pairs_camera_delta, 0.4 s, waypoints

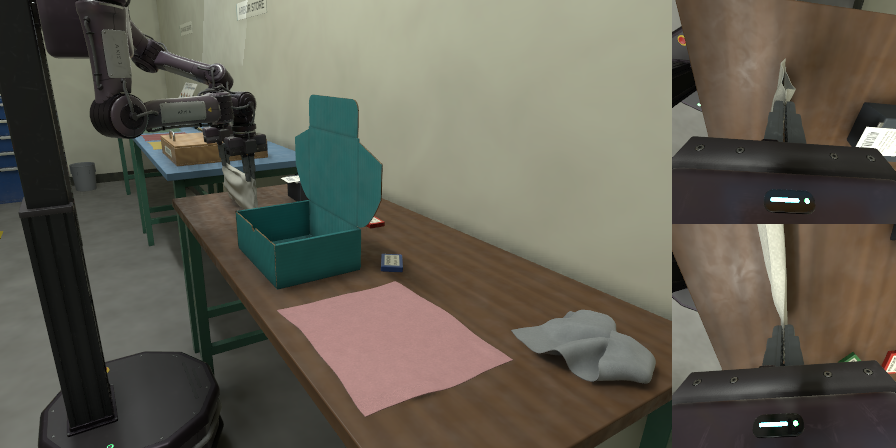R -252 -138 1337, 6 93 36, 87 -22 44, 2. L -374 -210 1543, 6 93 36, 87 -23 44, 2. Base. Camera 446, 0 -94 -33

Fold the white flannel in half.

R: position x=+12 y=-15 z=+1 rotation rx=+0.5 ry=+0.4 rz=-1.1 grip=-2 | L: position x=+12 y=-15 z=+1 rotation rx=+0.0 ry=+0.0 rz=-0.1 grip=-1 | base forward=-1 left=-1 turn_left=+0.0
